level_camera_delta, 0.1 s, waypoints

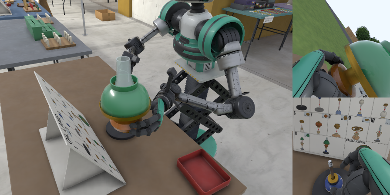R -83 512 705, 30 81 -51, -87 1 -49, 30, tips 15 15 125, 15 78 125, 6 43 74, -10 40 66, -21 39 59. L -30 375 465, -92 -5 -38, -38 -4 93, 80, tips 13 3 125, 23 -91 126, 5 -93 125, -8 -30 77, -22 -42 51. Base. Camera 618, 3 55 84, 100 -5 0

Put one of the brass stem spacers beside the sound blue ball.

R504510494500502500497t500501500i500496500m500500500r500500500l501500500 L501498501500498501486t506453497i499521499m501525496r500499503l501500501 B500500500
